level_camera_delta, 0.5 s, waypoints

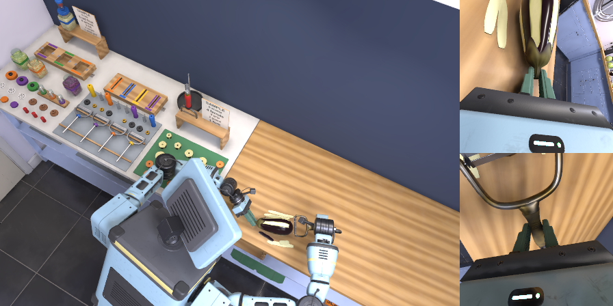R 482 1509 467, 21 94 27, 12 -29 95, 25. L 198 1586 517, 59 49 -64, -36 -55 -76, 12. Base. Camera 1612, 5 87 49, 100 -5 0

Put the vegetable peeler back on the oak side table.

R490481513499480499475 L491494509500500500518 B500500500
